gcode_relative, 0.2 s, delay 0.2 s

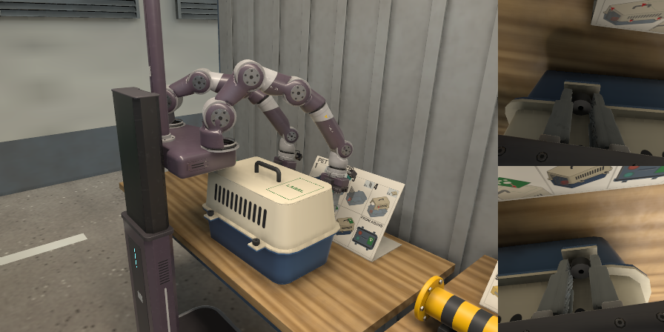R 394 -399 169, -21 0 -98, 9 -100 -1, 24. L 387 -139 165, -21 1 -98, -7 -100 1, 24. Base. Camera -601 -1227 780, 57 75 -33, 80 -61 0

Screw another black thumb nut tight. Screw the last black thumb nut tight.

T1 G91 G1 X-0.1 Y0.8 Z-0.2 A4.5 B-0.4 C20.8 S38.9
T2 G91 G1 X-0.5 Y0.9 Z0.2 A4.0 B-0.9 C20.8 S38.9
